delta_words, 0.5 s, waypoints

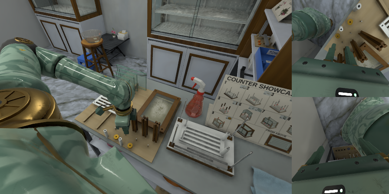R 158 877 -283, 1 100 1, -91 1 42, 110. L -82 498 311, 0 100 -1, 5 1 100, 30. Base. Camera 1518, 0 71 71, 100 0 0

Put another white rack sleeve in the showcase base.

R right 0 L left 42 down 53 near 8 cw 11 B500500500
